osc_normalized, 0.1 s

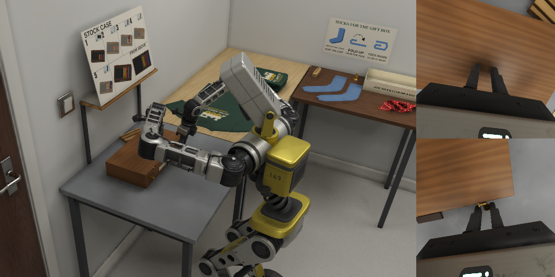R 465 -55 67, 22 3 -98, 17 -99 0, 20. L 538 93 91, 21 4 -98, 18 -98 0, 26. Base. Camera -529 1288 1199, 45 -71 -55, -82 -57 6

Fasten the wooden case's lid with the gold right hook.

[0.000, 0.000, 0.000, 0.000, 0.000, 0.000, 0.67, 0.000, 0.000, 0.000, 0.000, 0.000, 0.000, 0.54, 0.000, 0.000, 0.000]
